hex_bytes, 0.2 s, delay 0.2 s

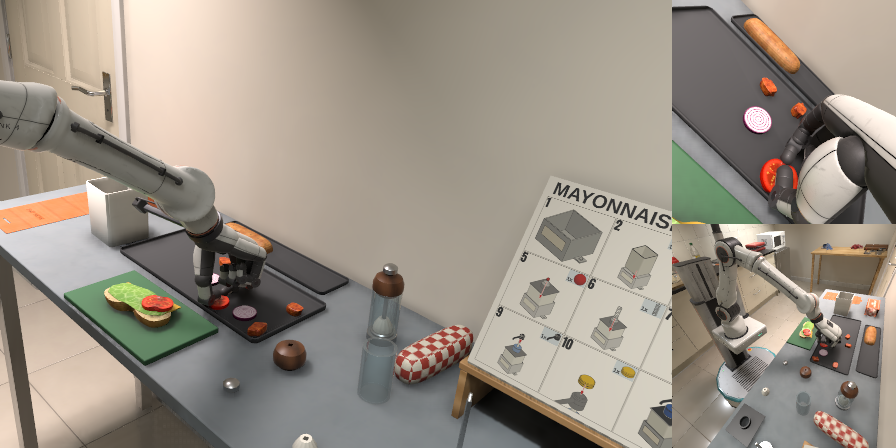R -172 630 1025, -3 100 -6, 51 7 86, 0, tips 25 55 150, 26 81 155, 9 61 92, -14 58 82, -30 58 75. Base. Camera 632, 3 40 92, 100 -8 0

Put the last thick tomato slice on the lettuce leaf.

80485D7EC7917FC7F6C9F7FB7AF8007F983080380080383580180C8238097E2825800800800
